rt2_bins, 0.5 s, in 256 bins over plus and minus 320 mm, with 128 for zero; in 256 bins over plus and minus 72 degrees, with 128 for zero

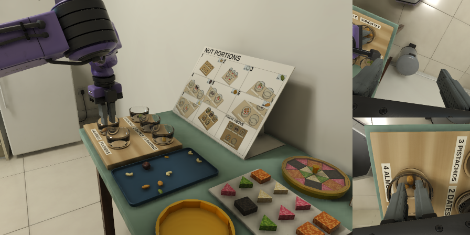R 502 -74 58, 0 0 -100, 100 -3 1, 17. L 492 109 303, 0 0 -100, 0 100 0, 94. Base. Camera 138 -781 413, 63 66 -41, 73 -68 3

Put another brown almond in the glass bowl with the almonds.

0 124 91 145 128 128 121 180 128 128 128 128 128 128 0 128 128 128
